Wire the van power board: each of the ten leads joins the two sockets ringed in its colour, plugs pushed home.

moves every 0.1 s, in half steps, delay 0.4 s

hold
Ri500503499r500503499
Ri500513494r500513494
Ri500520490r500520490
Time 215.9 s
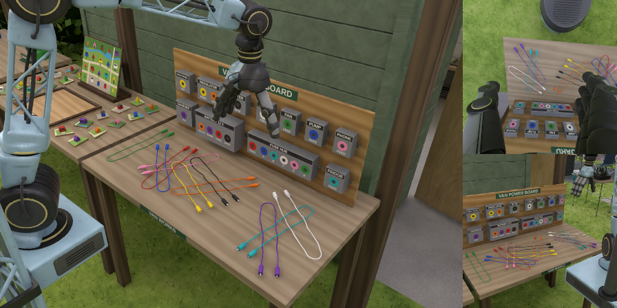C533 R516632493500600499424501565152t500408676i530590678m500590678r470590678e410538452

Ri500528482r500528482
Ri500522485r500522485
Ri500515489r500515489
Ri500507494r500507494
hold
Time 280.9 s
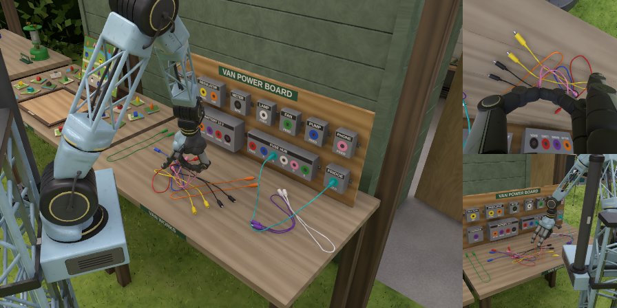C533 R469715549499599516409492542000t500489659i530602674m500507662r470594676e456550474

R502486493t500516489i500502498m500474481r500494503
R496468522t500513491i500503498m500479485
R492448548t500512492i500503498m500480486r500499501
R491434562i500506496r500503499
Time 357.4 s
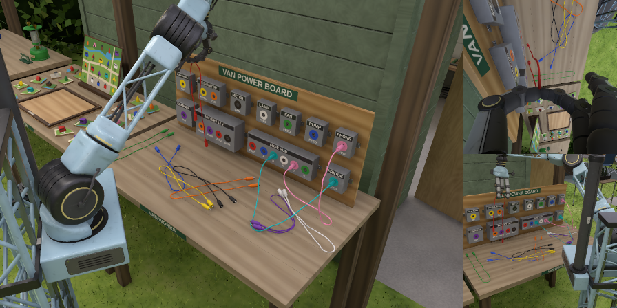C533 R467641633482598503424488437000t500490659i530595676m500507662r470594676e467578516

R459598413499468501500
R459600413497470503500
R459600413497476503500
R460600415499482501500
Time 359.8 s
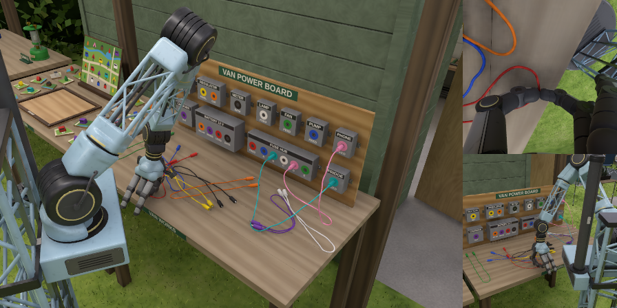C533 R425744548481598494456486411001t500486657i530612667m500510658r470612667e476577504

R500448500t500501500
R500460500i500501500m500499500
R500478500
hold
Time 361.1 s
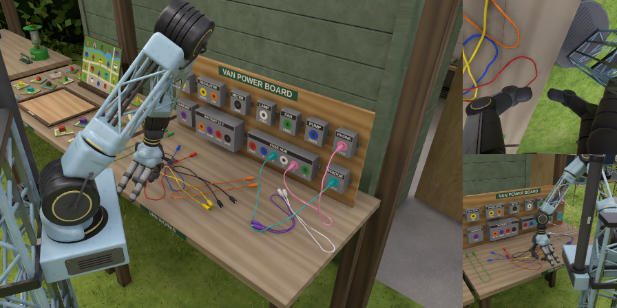C533 R425729548481598494456486411026t500474658i530625657m500524660r470625657e475569492

R539488581507568502500
R537488577508574500500
R535488574511574501500
R535488574511574501500
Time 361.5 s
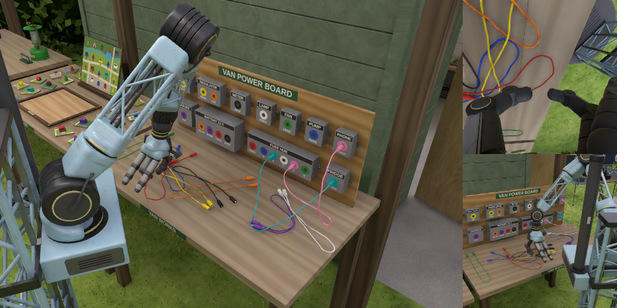C533 R432727561480598497445486418026t500474658i530625657m500524660r470625657e478572494

R535488571510574499500
R532488568509570498500
R528490564507564496500
R528490561509560495500e426480543
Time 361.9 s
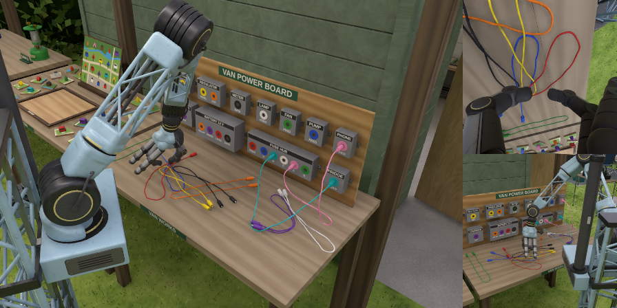C533 R440724578481597512411488455026t500474658i530625657m500524660r470625657e473569496

R527490556507558493500e430486542
R529490555506558495500e427490545
R526492555506556495500e424496550
R526496555505554493500e427504553
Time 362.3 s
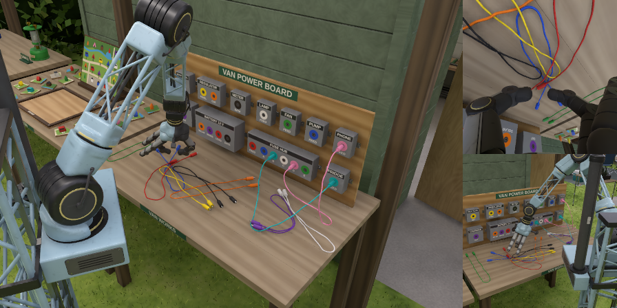C533 R447722593491596525401490504026t500474658i530625657m500524660r470625657e460564504

R527506556505554493500e436516558
R530524562503552492500e446534571
R528542564503544492500e447548581
R521558546503526494500e454550574
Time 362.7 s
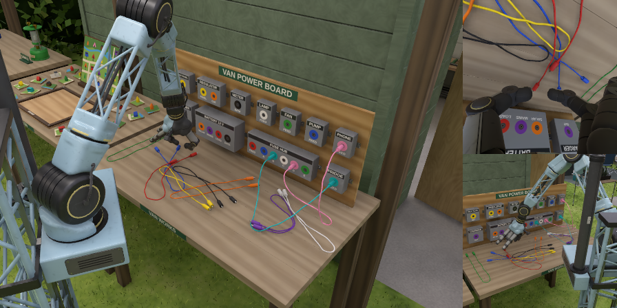C533 R453721605505595530411491544026t500474658i530625657m500524660r470625657e447563514

R512560525502510496500e468544557
R507548507e480532540
R501534501e483520526
R500516500e488510514
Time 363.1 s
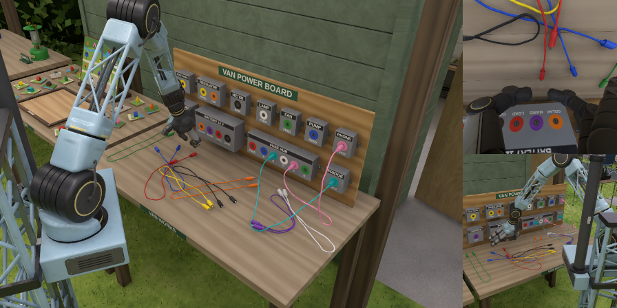C533 R460725618520594527432493573026t500474658i530625657m500524660r470625657e437570527

Re494504505
hold
hold
R499510501
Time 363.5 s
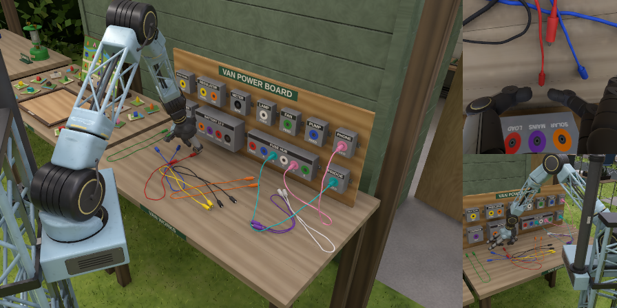C533 R462736622522594527436494576026t500474658i530625657m500524660r470625657e433577536

R497522506501498501500
R495532507
R497532506
R497530503
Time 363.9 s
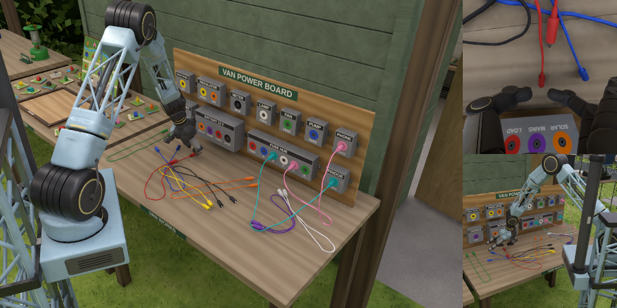C533 R462736622523594527436494576026t500474658i530625657m500524660r470625657e432577537

R499526501
R500518500
R501512499
R501508499
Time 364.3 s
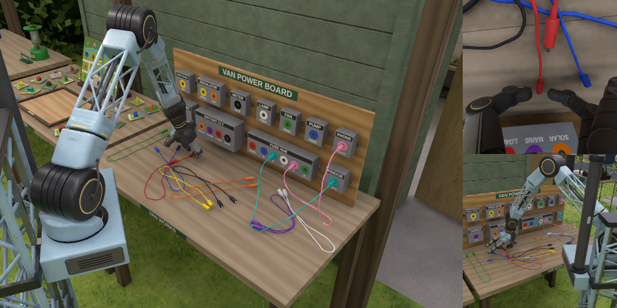C533 R461742623522594527435493576026t500474658i530625657m500524660r470625657e432581540

hold
Rt500499502
Rt500501502m500496500
Rt500503502m500495500
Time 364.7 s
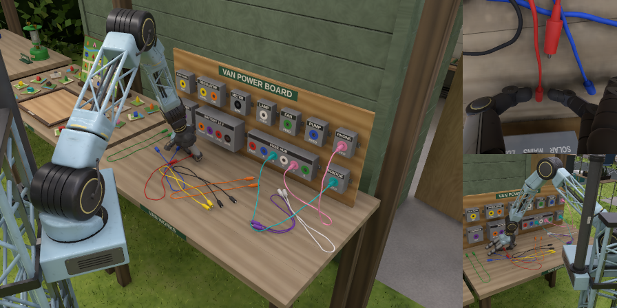C533 R461746623522594527435493576025t500475657i530625657m500524660r470625657e430584543

Rm500495500
Rm500495500
Rt500502502m500495500
Rt500502502m500495500
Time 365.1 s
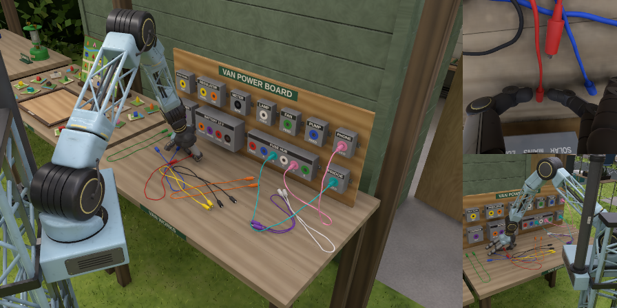C533 R461746623522594527435493576023t500476656i530625657m500522660r470625657e430584543

Rt500503501m500495500
Rt500503501m500495500
Rt500504501m500499500
Rt500501500i500499501m500496498r500498501
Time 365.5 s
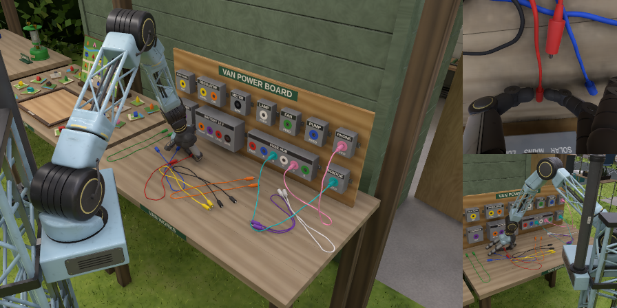C533 R461746623522594527435494576014t500478657i530625657m500516660r470625657e430584543

Rt500503498i500496504m500492495r500494505
Rt500505497i500491507m500488492r500493506
Ri500491507m500489494r500492506
Rt500506498i500492506m500489494r500492506
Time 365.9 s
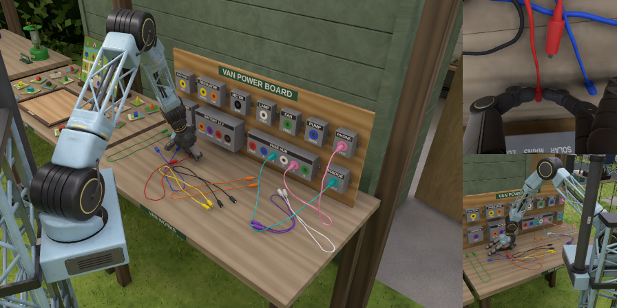C533 R461746623522594527435493576009t500480657i530625657m500514661r470625657e430584543

Ri500492506m500489495r500492506
Rr500492505
Ri500492506r500492505
R503498497t500511495m500481488r500492505
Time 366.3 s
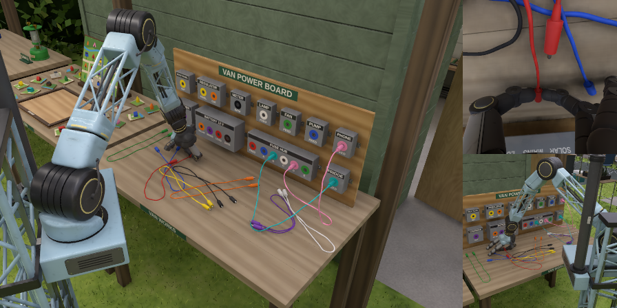C533 R461746623522594528435493575008t500481656i530620661m500512659r470616664e431584543

R503488497t500519490i500492506m500471478r500492505
R501468499t500521487i500492506m500467474r500492504
R499448499t500522487i500492505m500466473r500494503
R496426496504498504500t500519489i500492505m500469477r500494503
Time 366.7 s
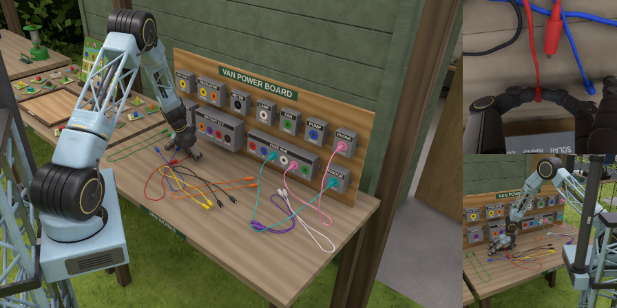C533 R461746623521594528435492575007t500481656i530618662m500511660r470607670e431584543

R495408494511498512500t500516491i500492505m500473481r500491504
R498414491515498516500t500513493i500492505m500477485e549446423
R498444489515496516500t500514492i500492505m500475483r500495502
R498472489515496516500t500517490i500494503m500472479r500501500
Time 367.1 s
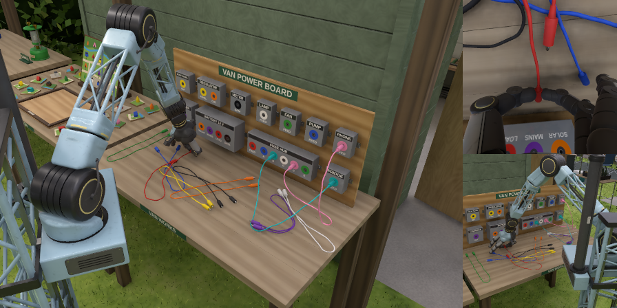C533 R461738623521594528435492575006t500482657i530609669m500512660r470599674e432580539

R502480487516498518500t500519488i500497501m500469476r500502499
R503480486516498518500t500521487m500466473r500502499
R502478487516496515500t500522486i500499500m500465472r500502499
R501482486516496515500i500497501
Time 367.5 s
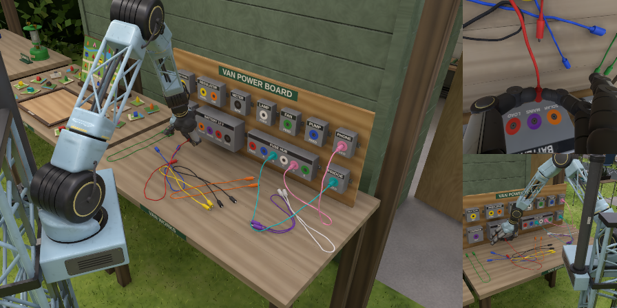C533 R459724621511592538435478572006t500482657i530600675m500512661r470591678e441569525

R502486482515496516500m500465471
R505492479515496516500
R507496478515496516500
R504496478515498516500
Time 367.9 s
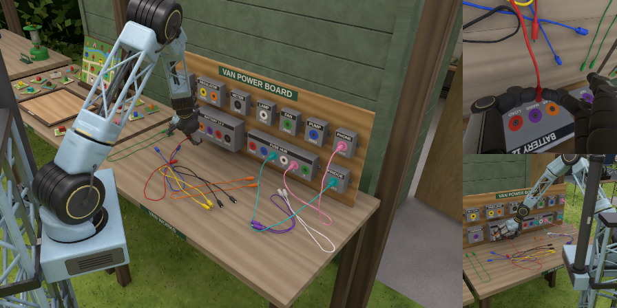C533 R460719619501588548436463568006t500482657i530597675m500512661r470593677e454568515

R505494476515498516500
R504494478515496516500
R504496478515496516500
R507500478515496516500
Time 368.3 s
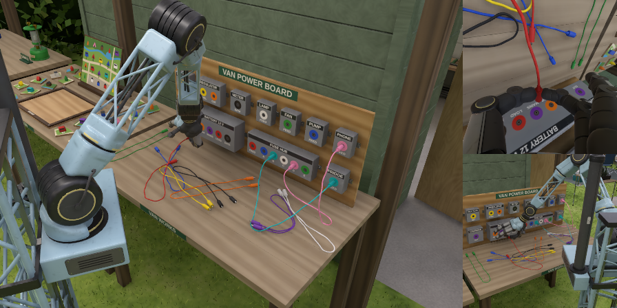C533 R460717615490582557440450562006t500482657i530595676m500512661r470594677e470570503

R510502478515496516500
R512504478513496518500
R510504478515496519500
R510502478516496518500
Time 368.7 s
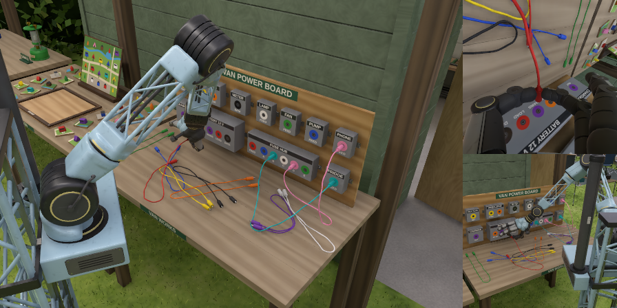C533 R461716610481574565445437555006t500482657i530595676m500512661r470594677e487578490

R510502478515496516500
R513504488515496516500
R520506501513498515500e557632429
R524508508513498515500e544628444
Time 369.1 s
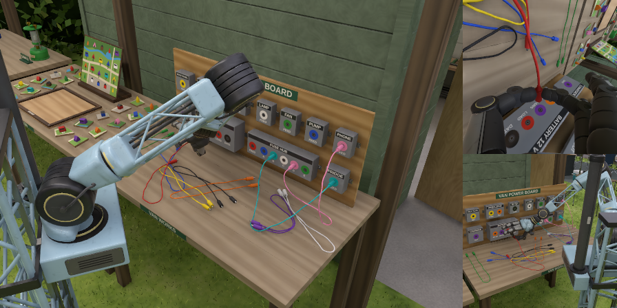C533 R463716606471564571452426547006t500482657i530595676m500512661r470594677e506595473

R519506509512496513500t500519488i500498501m500467474r500499500e535630449
R522508507512496513500t500516490i500495502m500471479r500496502e526630452
R524508508512498513500t500515491i500497501m500473481r500497501
R530510521509498510500t500516491m500472480r500499500
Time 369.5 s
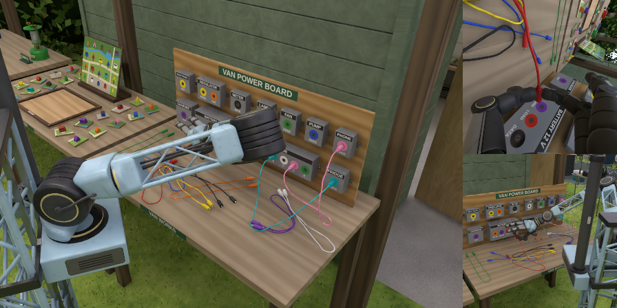C533 R467716604464553577459417538006t500482657i530595676m500512661r470594677e520621455

R541514539505500506500t500513493i500498501m500477484r500498501
R540514544503500503500t500510494i500499500m500480487r500499500
R535512541t500510495i500501500m500481488r500501500
R527508530t500510494i500503499r500503499
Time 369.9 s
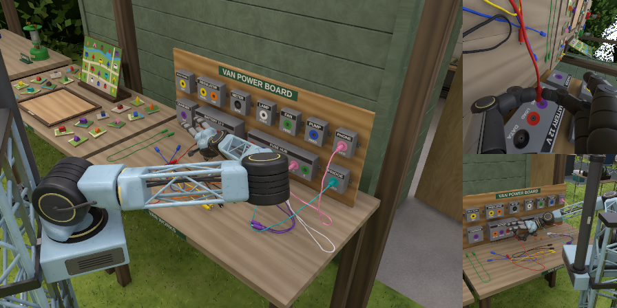C533 R471718606457543580467411530006t500482657i530591678m500512661r470591678e526646445

R520506522t500510495
R512502513t500511494i500502499r500502499
Rt500510495
R500500500
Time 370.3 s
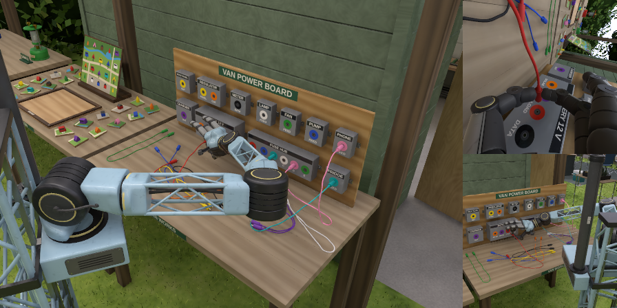C533 R480721615456541580468410528006t500482657i530591678m500512661r470591678e526661448

hold
hold
R503498500
R507496505500502500500
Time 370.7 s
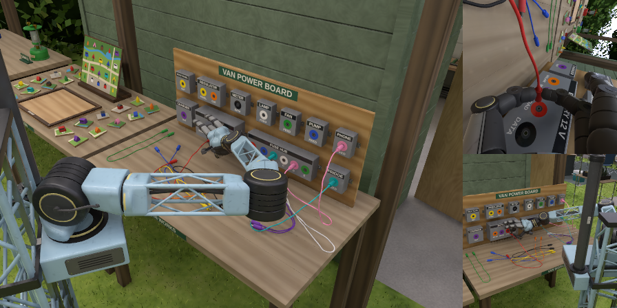C533 R482721617456541580468410528006t500482657i530594677m500512661r470594677e526663450

R508496506501504501500
R508496506501504501500
R511496506500504500500
R510496508500504500500
R507498507500504500500
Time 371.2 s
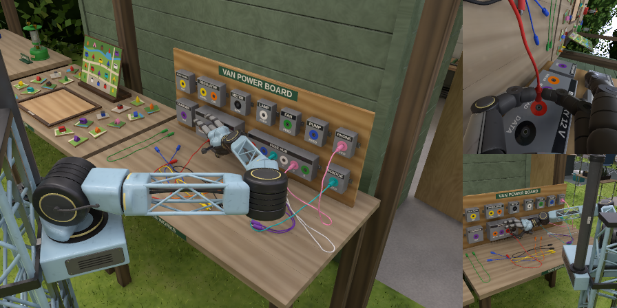C533 R482721618457541581468410529006t500482658i530594677m500512661r470594677e526663451

R508498506
R507498507
R504500510
R502502511
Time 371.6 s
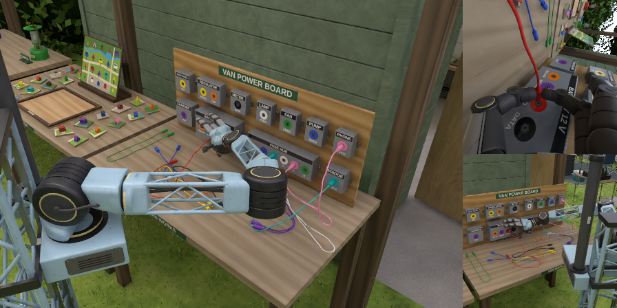C533 R484720619459540582470409529006t500482658i530594677m500512661r470594677e526662451

R504502510
R505500509
R508500509
R509500510t500512493i500501500m500478485r500501500
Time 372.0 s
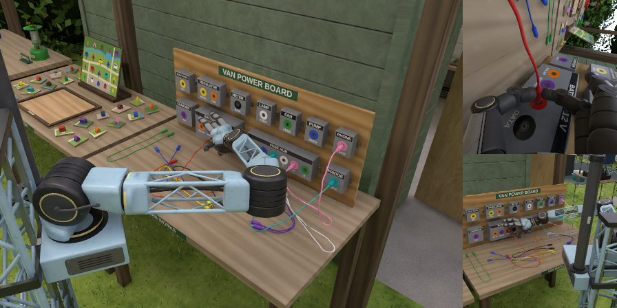C533 R486720621460540582470409530006t500482658i530594677m500512661r470594677e526662453

R511500512t500515491m500475482
R514498512t500517490m500472479
R518498514t500519488m500469476
R519500515t500521486m500466473
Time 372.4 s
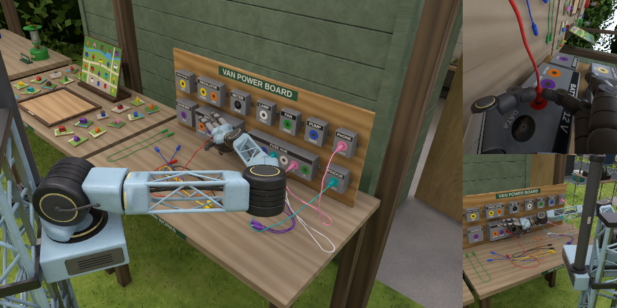C533 R486721622459540582470409530006t500482657i530594677m500512661r470594677e526663454

R518500514501502499500t500522486m500465472
R500500500500500500500
R501500499500502500500
hold
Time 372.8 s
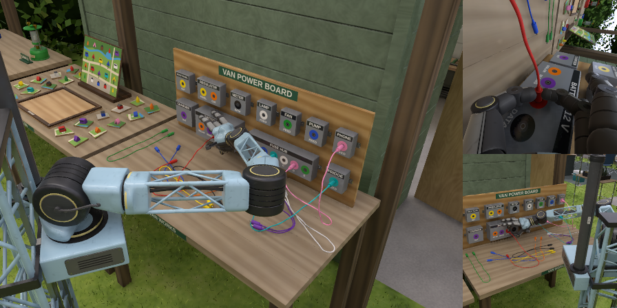C533 R487720624459540582470409530006t500482657i530595676m500512660r470595677e526663455

hold
hold
hold
hold
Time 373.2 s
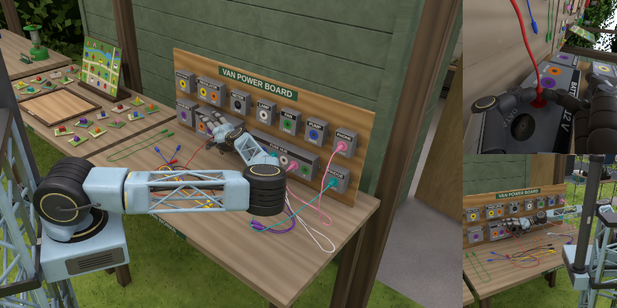C533 R487720623460540582470409530006t500482658i530595676m500512661r470595677e526663455

R503500497
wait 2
R501500499t500511493m500480487
R503500500t500499500m500499500
Rm500500501
Rt500499500m500501500
Rt500499500
Rt500499500m500501499
Rt500495500i500502499m500504499r500502499
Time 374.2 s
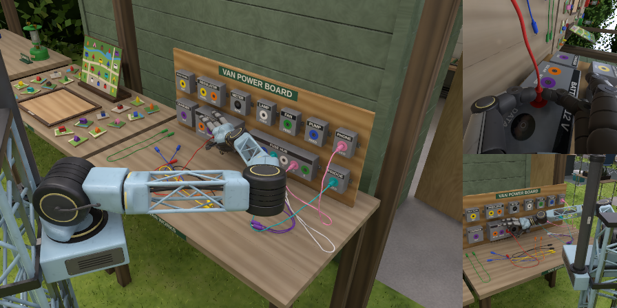C533 R487720623460540582470409530008t500481658i530595676m500512661r470595677e526663455

Rt500495500i500515492m500507499r500515491
Rt500496500i500522487r500517491
Rt500500501i500522485m500502499r500517490
Rt500502500i500514489r500515489
Rt500503500i500510492r500512491
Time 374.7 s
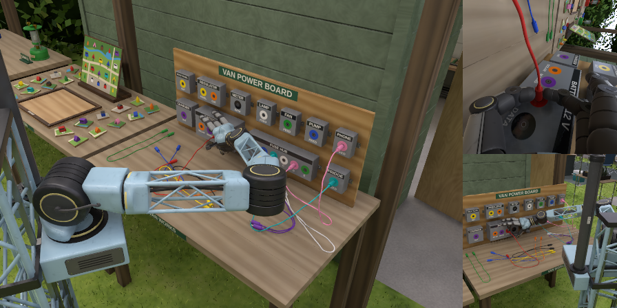C533 R488720623460540582470409530014t500479658i530596676m500516661r470596676e526663455

Rm500499500r500510492
Ri500504497
R492500491r500502498
R479500474r500501499
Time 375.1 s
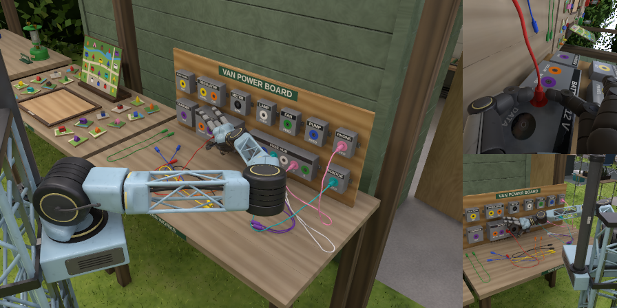C533 R488720623460540582470409530019t500477658i530619661m500519660r470616664e526663455

R464496452
R454488428
R453478413497500497500t500496500m500504500e499436433
R460466406493500493500t500495500m500505500e493404433
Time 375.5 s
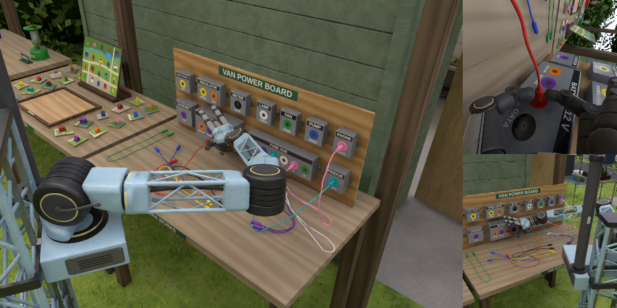C533 R487721622460540582470409530016t500479658i530624657m500519660r470624658e526662455

R465466421488500490500e486384458
R471482456486500488500
R475496488486500488500t500499500
R479502500485500487500
